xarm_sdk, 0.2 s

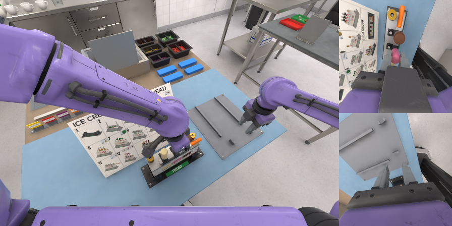R 420 -321 176, 0 0 -100, -96 -29 0, 37. L 314 -25 216, 6 -11 -99, -87 -50 0, 24. Base. Head 0 55. Camera 122 0 693, 58 0 -82, 0 -100 0
right.set_servo_cartesian([419.5, -320.8, 176.0, -180.0, -0.2, -73.3])
right.set_gripper_position(335)
left.set_servo_cartesian([314.5, -24.5, 216.5, 179.8, -7.2, -60.0])
left.set_gripper_position(217)
base.move(0.0, 0.0, 0.0)
head.move(0.0, 54.9)

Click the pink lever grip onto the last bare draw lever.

right.set_servo_cartesian([420.1, -320.5, 176.4, -180.0, -0.1, -73.3])
left.set_servo_cartesian([313.5, -23.9, 220.3, 179.7, -6.7, -60.0])
left.set_gripper_position(0)
base.move(0.3, 0.0, 0.0)
head.move(0.1, 54.7)
